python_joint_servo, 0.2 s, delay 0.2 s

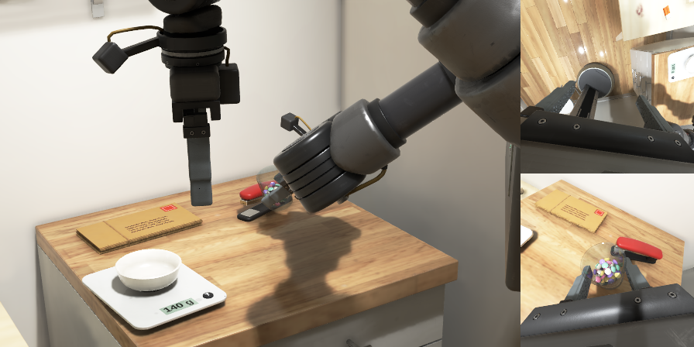R joints 55 -13 95 100 10 -67 66, 535 -578 967, 70 -33 -63, -14 -93 33, 56. L joints 134 9 -119 113 -54 32 -147, 448 81 1251, 0 0 -100, 34 -94 0, 110. Torso joints 891. Camera 158 893 1573, 25 -90 -35, -97 -26 -3
right.servo_j([0.958, -0.228, 1.662, 1.751, 0.167, -1.171, 1.144])
right.gripper.move(0.056)
left.servo_j([2.332, 0.161, -2.085, 1.972, -0.935, 0.558, -2.572])
left.gripper.move(0.110)
torso.move(0.891)

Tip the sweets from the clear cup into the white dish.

right.servo_j([0.789, -0.233, 1.303, 1.676, 0.318, -1.273, 1.006])
right.gripper.move(0.053)
